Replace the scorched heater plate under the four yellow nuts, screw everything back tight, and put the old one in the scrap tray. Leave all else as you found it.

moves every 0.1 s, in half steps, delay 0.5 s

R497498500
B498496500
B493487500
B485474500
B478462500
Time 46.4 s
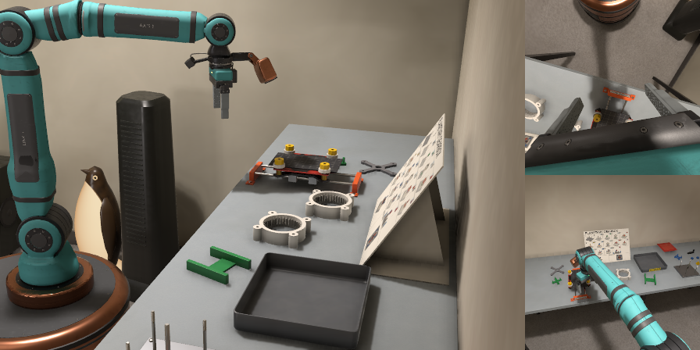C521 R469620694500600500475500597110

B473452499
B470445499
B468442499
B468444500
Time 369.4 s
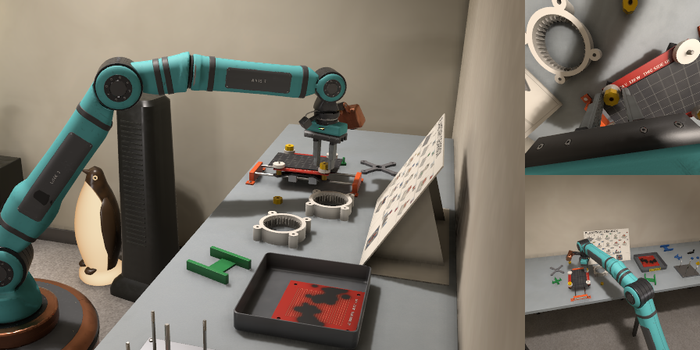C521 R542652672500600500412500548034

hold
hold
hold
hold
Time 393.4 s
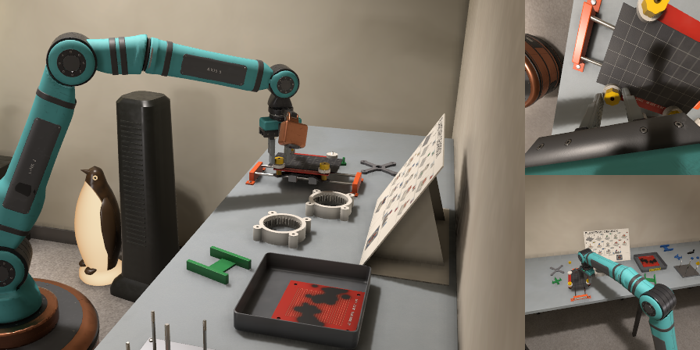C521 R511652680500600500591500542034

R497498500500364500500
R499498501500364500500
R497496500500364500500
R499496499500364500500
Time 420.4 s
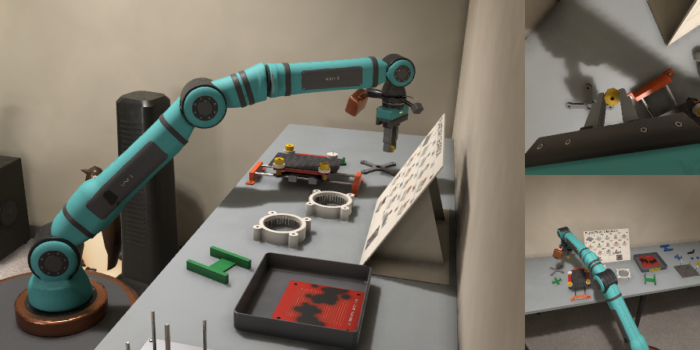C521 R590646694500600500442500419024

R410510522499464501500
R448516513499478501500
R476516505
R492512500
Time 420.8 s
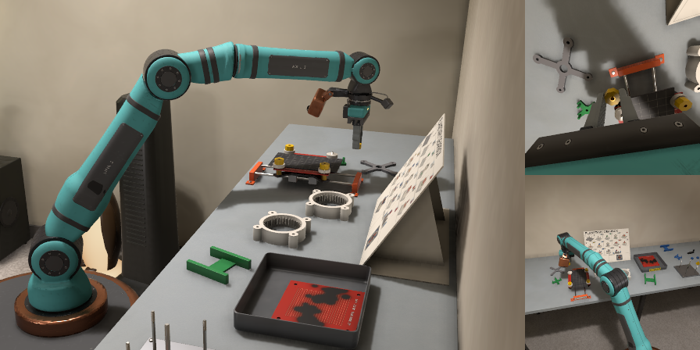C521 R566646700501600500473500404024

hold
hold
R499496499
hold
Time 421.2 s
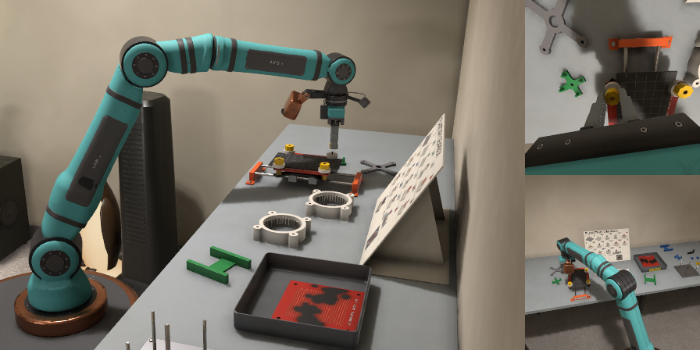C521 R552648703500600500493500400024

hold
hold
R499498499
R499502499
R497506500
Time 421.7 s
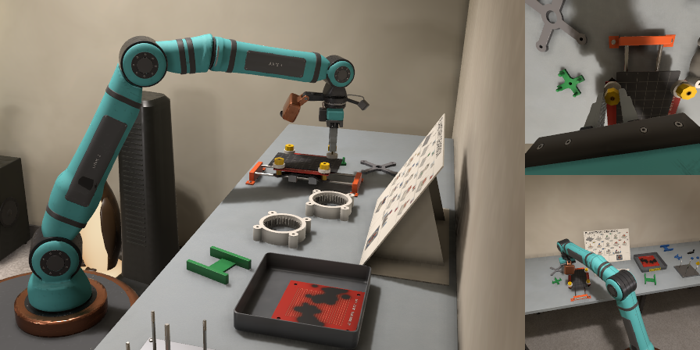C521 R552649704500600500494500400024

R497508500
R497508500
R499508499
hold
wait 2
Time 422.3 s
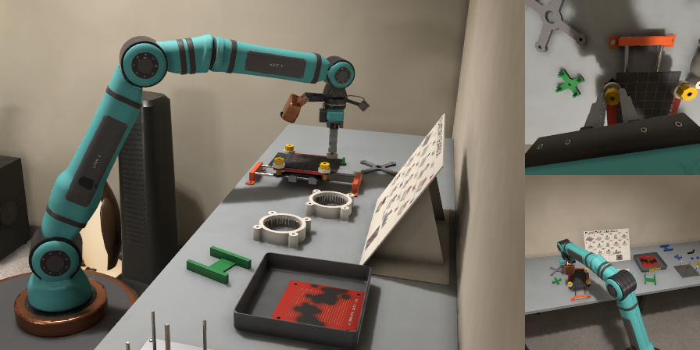C521 R552650703500600500494500400024

R499488501
R499478504501502499500
R501472520507504495500
R504476547514510491500
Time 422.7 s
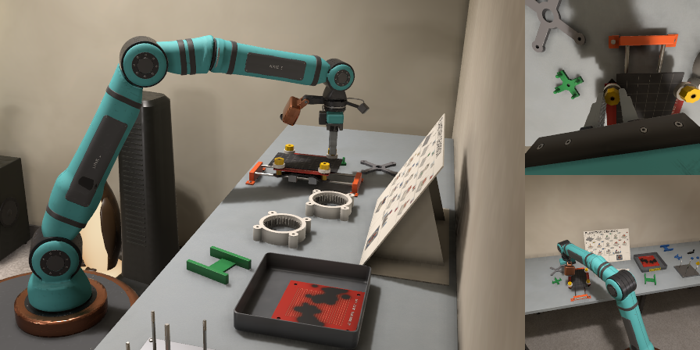C521 R552652703500600500494500400024

R509492592526522483500
R512508632537532477500
R514514664548544473500
R512512675557550473500
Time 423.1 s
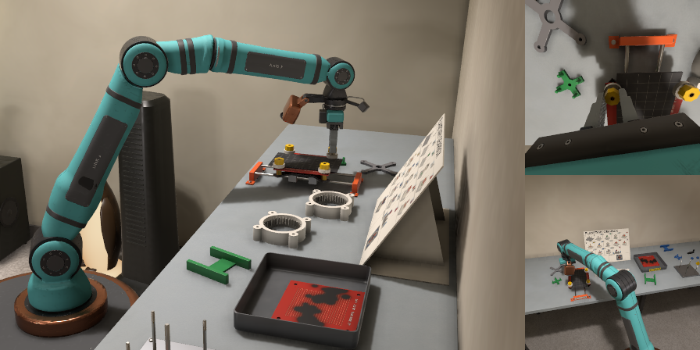C521 R552650704500600500493500400024

R508504679565558475500
R503496678571564478500
R499486674580572483500
R494478662584578487500
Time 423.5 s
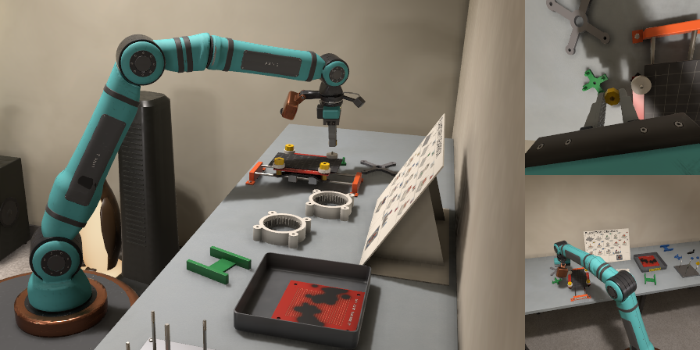C521 R554649720510598514481516403024

R490474639587582490500
R486474611585580493500
R485478570562560494500
R488484535539538495500
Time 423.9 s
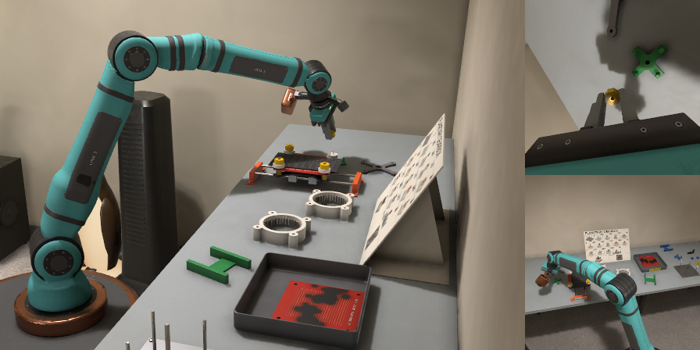C521 R555651750533586540455551427024

R491490513520520496500
R492492506512512495500
R492494506510510495500
R492492506510510495500
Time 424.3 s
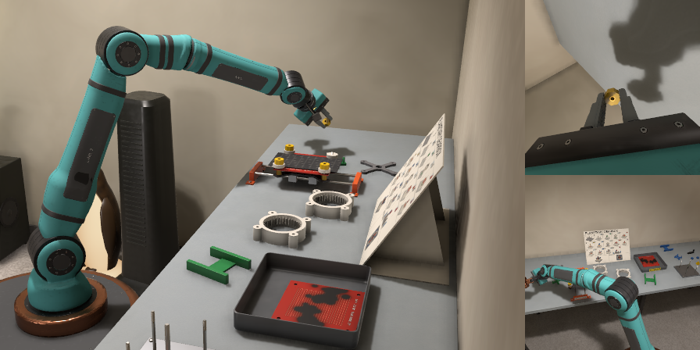C521 R554647773559560554437576486024

R493494505511510497500
R493494505511512497500
R493492505511510497500
R493490507510510495500
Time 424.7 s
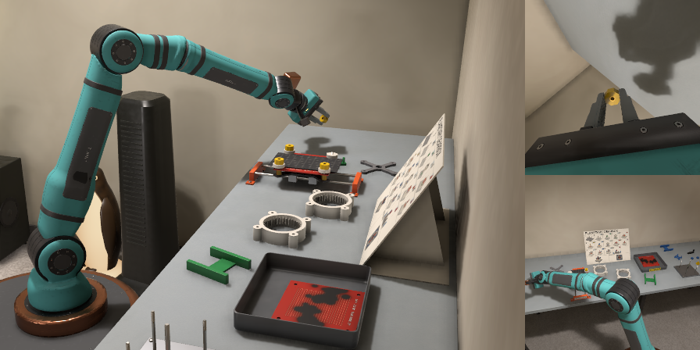C521 R553646776568551553438578505024

R493492505508510497500
R493496502507508498500
hold
hold
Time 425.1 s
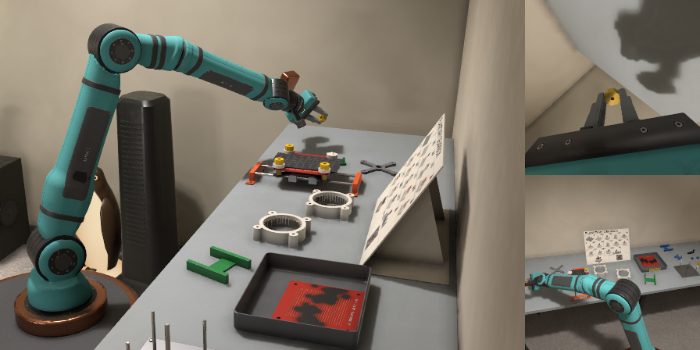C521 R552646777572546551440579513024

R500496497
hold
hold
hold
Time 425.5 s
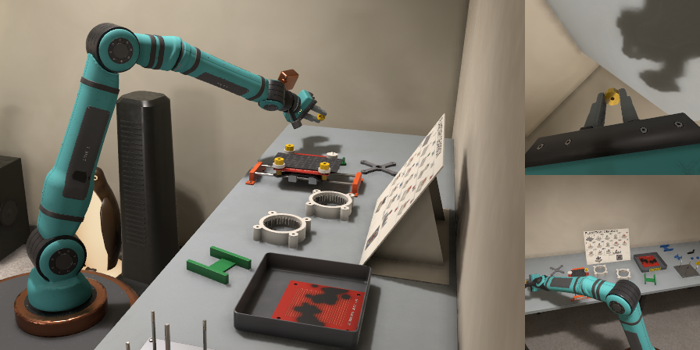C521 R551645779576543549442579520024

hold
hold
hold
R498496496
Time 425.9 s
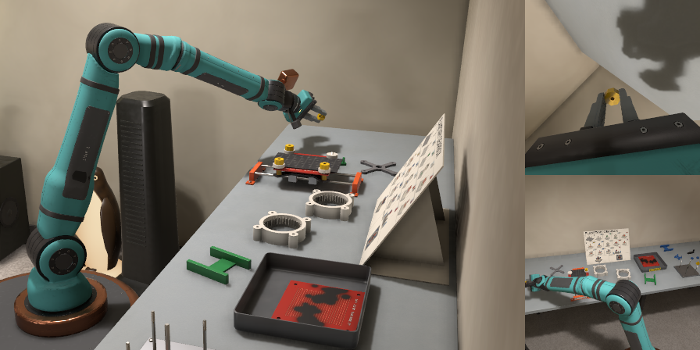C521 R551645779576543549442579521024

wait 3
R500478497507506498490
R498458496514514496500
R487438488527524494500
R470434476535530491500
R444444463540534488500
R424464450543534488500
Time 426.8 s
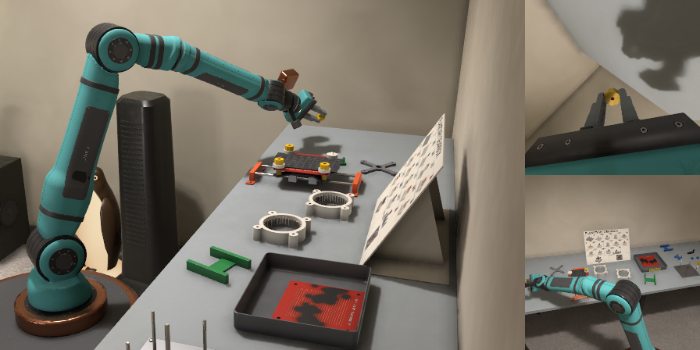C521 R551645778576543549442579521024

R409482442542536489500
R406490437543536491500
R403492437541538491500
R403494434542538492500
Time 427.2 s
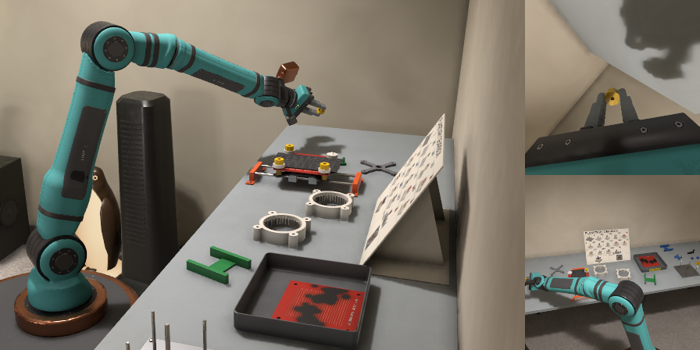C521 R549637777582536545447576536024

R402494433541538491500
R405500436542538492500
R419516443541538491500
R440538456542538492500
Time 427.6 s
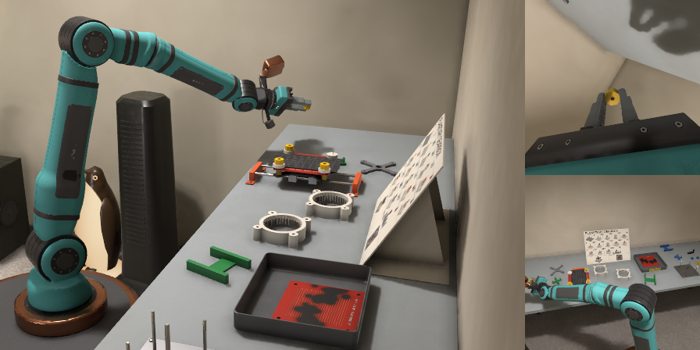C521 R536633768592520534462567564024

R466566469541538491500
R486588479542540492500
R496600486541540491500
R499606489541538491500
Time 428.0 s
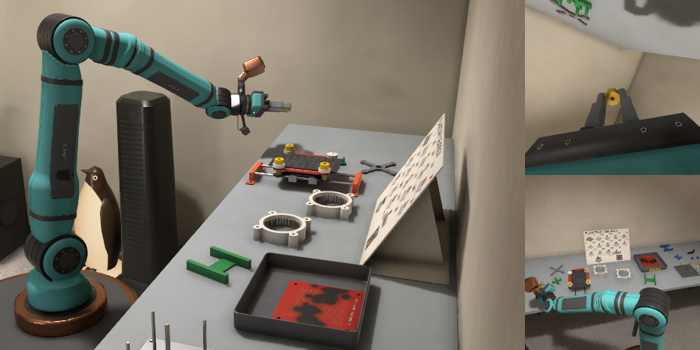C521 R519632757598509517481550585024

R498602490536534492500
R498596490532530494500
R498582493521520497500
R500566497
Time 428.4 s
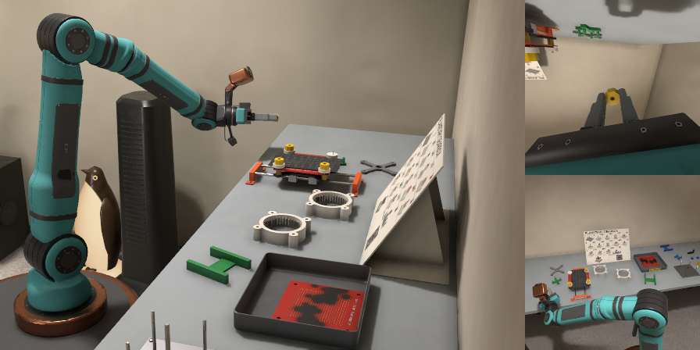C521 R511640751600502497502527596024

R500544497503504500500
R500526497500502500504
hold
R499502499500500500516
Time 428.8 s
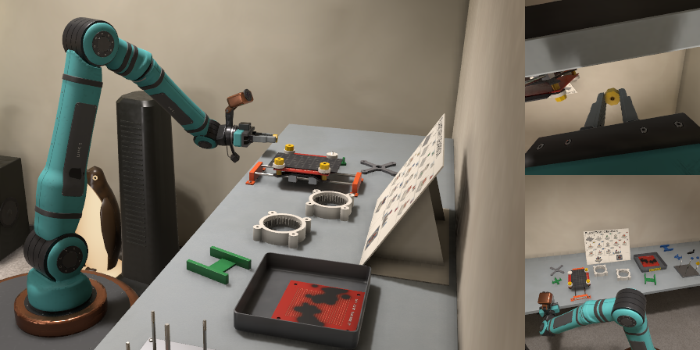C521 R511658750597499478522505597024

R499498499
hold
hold
hold
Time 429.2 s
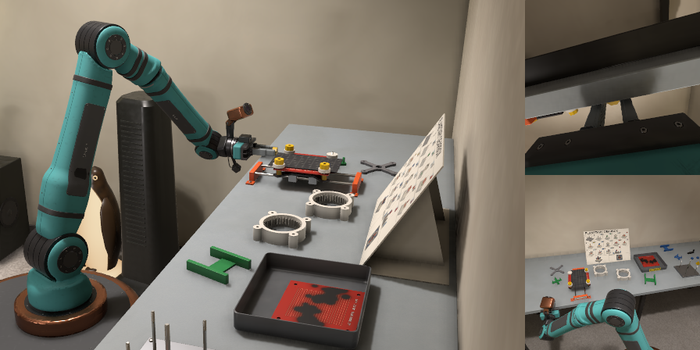C521 R511667750596500473527500596024

hold
R499484499
R499468499
R500454497
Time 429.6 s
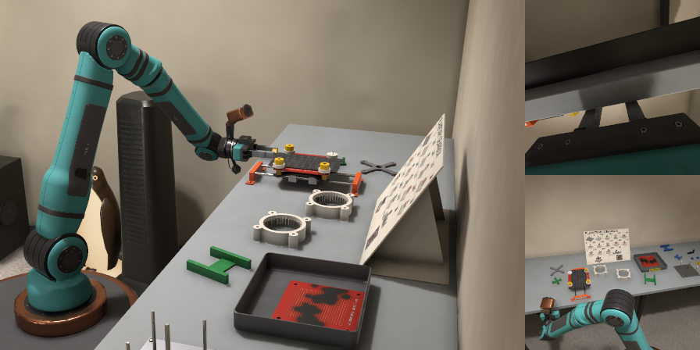C521 R511668750596500473527500596040

R501448496
R503446497
R506440500
R519424515506492500500
R536412538511480502500
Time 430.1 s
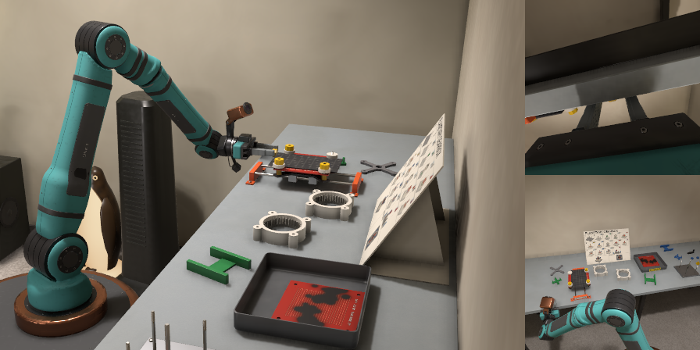C521 R511665750596500473527500596040

R555420582524456506500
R566444627532436513500
R565472661537420522500
R551488670537414533500
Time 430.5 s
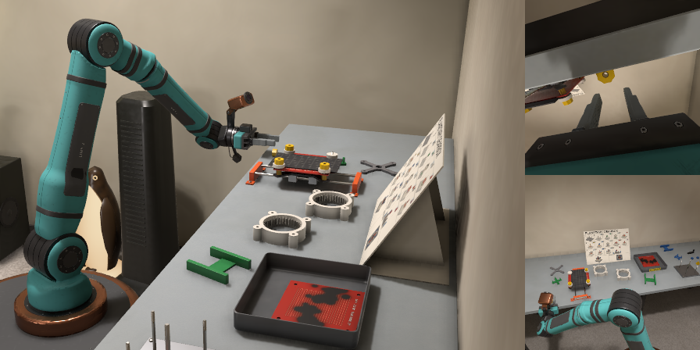C521 R512656750596500473527500596040

R526504653534420546500
R508514628527428557500
R496518585518448551500
R491516546512468543500
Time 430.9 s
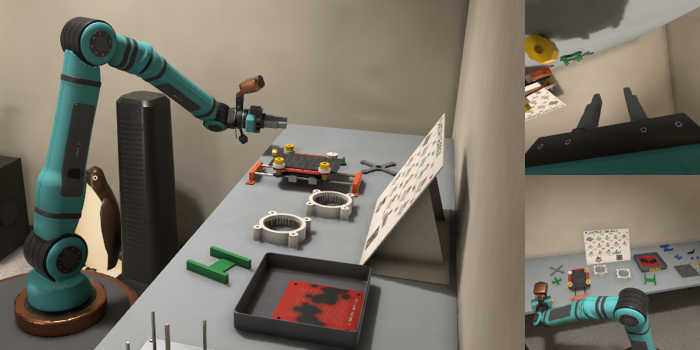C521 R521645764600506498503487599040

R490514518509484532500
R489510509509492529500
R490508508508494526500
R489508509508494526500
